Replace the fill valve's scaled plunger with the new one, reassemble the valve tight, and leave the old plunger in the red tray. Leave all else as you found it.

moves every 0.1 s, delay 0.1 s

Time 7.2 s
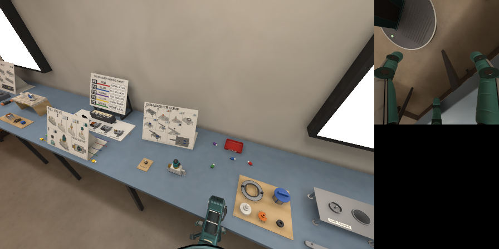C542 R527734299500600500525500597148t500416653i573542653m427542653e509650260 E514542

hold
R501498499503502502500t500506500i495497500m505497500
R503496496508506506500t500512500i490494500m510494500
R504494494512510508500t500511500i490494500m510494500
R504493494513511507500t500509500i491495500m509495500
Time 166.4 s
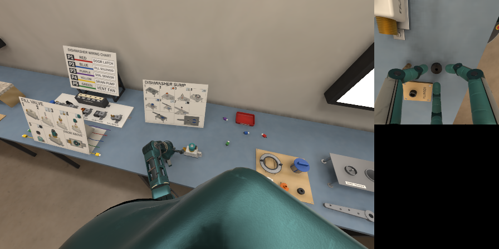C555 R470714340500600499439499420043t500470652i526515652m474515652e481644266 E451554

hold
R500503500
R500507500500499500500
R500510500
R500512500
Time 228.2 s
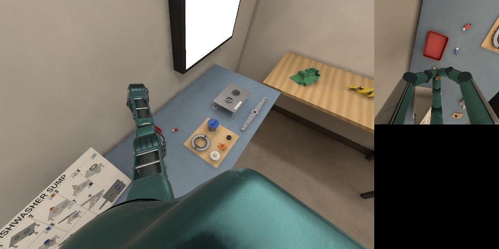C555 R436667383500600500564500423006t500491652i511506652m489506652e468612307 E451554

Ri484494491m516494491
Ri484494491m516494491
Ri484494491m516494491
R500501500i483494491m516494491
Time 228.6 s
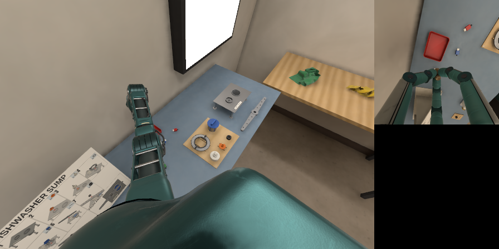C555 R435667384500600500564500424006t500491652i511506652m489506652e468612307 E451554

R500506500i483494491m516494491e500505501
R500513500i483494491m516494491e500513501
R500519500i483494491m516494491e500519500
R500524500i483494491m516494491e500520500
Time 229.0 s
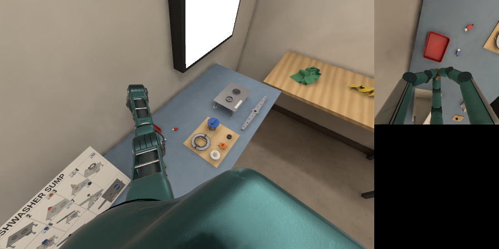C555 R435668384500600500564500424006t500491652i511506652m489506652e467611307 E451554

R500524500i483494491m516494491e500519500
R500521500i483494491m516494491e500519500
R500517500i483494491m516494491e500519501
R500518499i483494491m517494491e500519501
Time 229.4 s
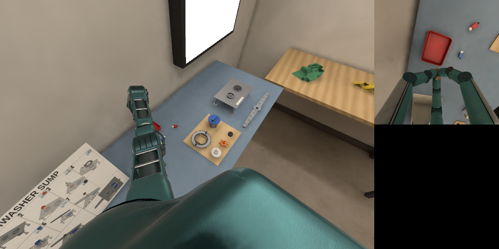C555 R435669384500600500564500424006t500491652i511506652m489506652e468611307 E451554

R500518500i483494491m517494491e500518500
R500519500i483494491m517494491e500518501
R500517500i483494491m517494491e500519501
R500518500i483494490m517494490e500519501
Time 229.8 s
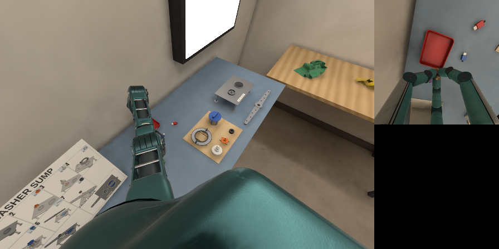C555 R435669384500600500565500424006t500491652i511506652m489506652e468611307 E451554

R500518500i483494490m517494490e500519501
R500519500i483494490m517494490e500519501
R500518500i483494491m517494491e500519500
R500517500i483494491m516494491e500519500
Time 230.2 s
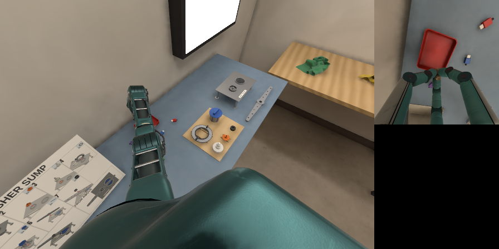C555 R435669384500600500564500424006t500491652i511506652m489506652e468611307 E451554

R500513499i483494491m517494491e500519501
R500507499i483494491m517494491e500513502
Ri483494491m517494491
Ri483494490m517494490
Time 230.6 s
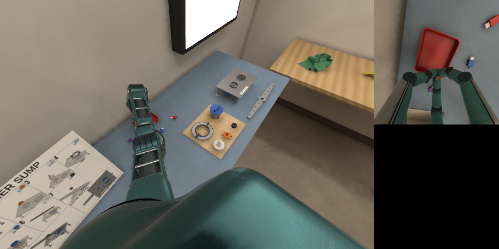C555 R436667383500600500565500424006t500491652i511506652m489506652e468612307 E451555

Ri483494490m517494490
Ri483494490m517494490
Rt500508496i483494491m517494491
R501503501500502500500i483494491m517494491
R503507502500504500500i483494491m517494491
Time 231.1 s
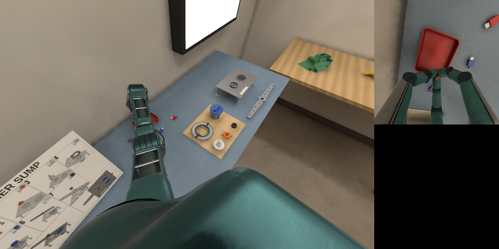C555 R435667383500600500565500424006t500491652i511506652m489506652e468612307 E451554

R505512502500506500500i483494490m517494490
R506518502500507500500i483494490m517494490
R505520502500506500500i483494490m517494490
R502518502500503500500i483494491m517494491
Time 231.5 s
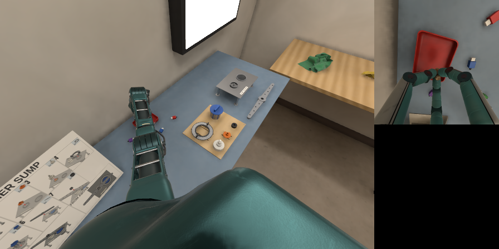C555 R437673384500600500558500419006t500491652i511506652m489506652e468612307 E451554

R500515501i483494491m517494491
R500512500500501500500i483494491m517494491
R501509499i483494490m517494490
R500506500i483494490m517494490
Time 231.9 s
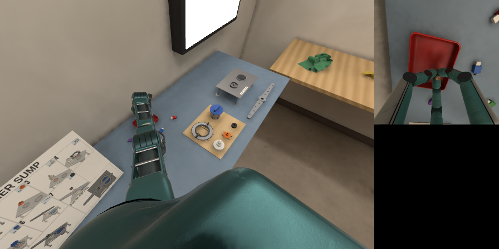C555 R438679385500600499555499417006t500491652i511506652m489506652e468610308 E451554

Ri483494490m517494490
R500501500i483495491m517494491
Ri483495491m517494491
Ri483495491m517494491
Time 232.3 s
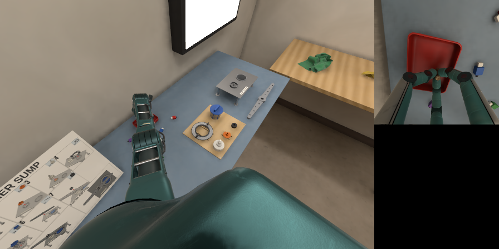C555 R438681385500600500555500417006t500491652i511506652m489506652e468610309 E451554

Rt500507496i485495492m515495492
R500501500500499500500t500503499i493498497m507498497
Rt500499500i501500500m499500500
R500501500500499500500
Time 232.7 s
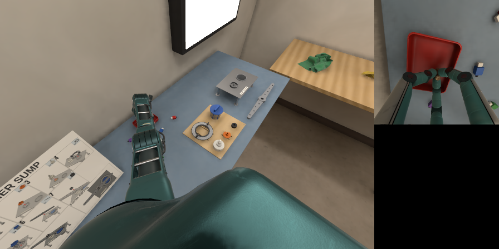C555 R438681385500600500556500417007t500491652i511506652m489506652e468610309 E451554

R500501500500499500500t500498500i501501500m499501500
R500500500500498500500t500498500i502501500m499501500
Rt500496500i503502500m497502500
R500498500t500489500i508505500m491505500
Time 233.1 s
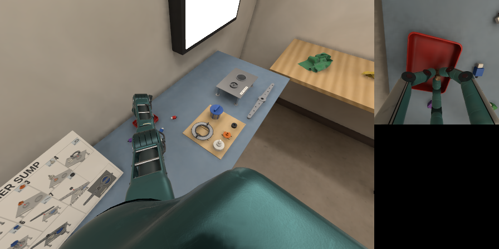C555 R438681385500600500557500418011t500488652i513508652m487507652e468610309 E451554

R500495500t500484500i512507500m487507500
R500490500t500483500i514508500m486508500
R500485500i509505500m491505500
R500480500t500494500
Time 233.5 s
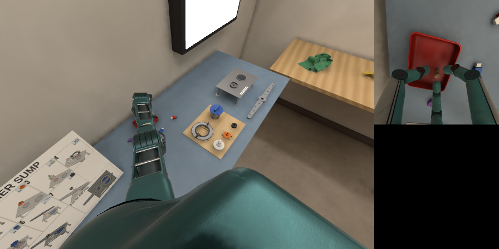C555 R438679385500600500558500418039t500472652i524514652m476514652e468611308 E451554

R500476500
R500471500
R500467500
R499467500
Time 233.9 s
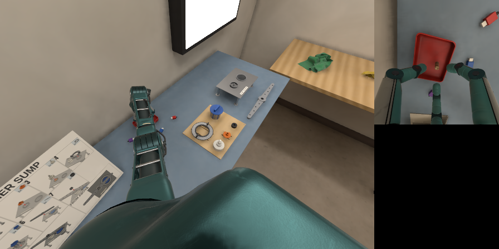C555 R438669385500600500558500418050t500467652i528516652m471517652e468612307 E451554

R499470500
R500477500
R500484500
R500492500
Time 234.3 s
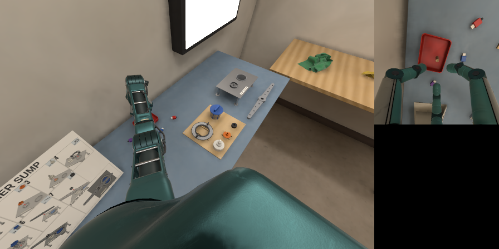C555 R438656385500600500558500418050t500467652i528516652m471517652e468610309 E451554

R500497500
hold
hold
hold
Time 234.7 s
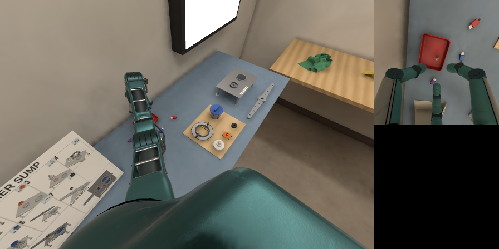C555 R438654385500600500558500418050t500467652i528516652m471517652e468610309 E451554

hold
hold
hold
hold
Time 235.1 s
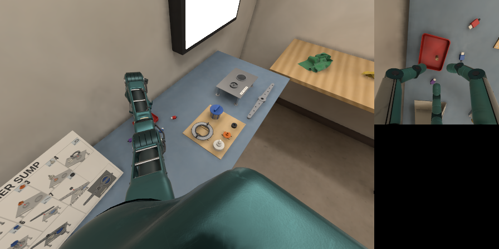C555 R438654385500600500558500418050t500467652i528516652m471517652e468610309 E451554

hold
hold
hold
hold
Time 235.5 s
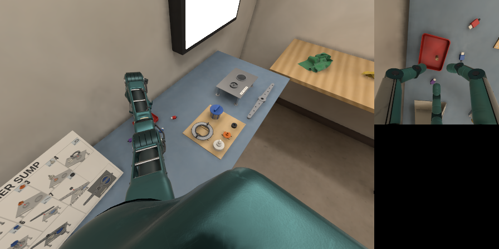C555 R438654385500600500558500418050t500467652i528516652m471517652e468610309 E451554

done
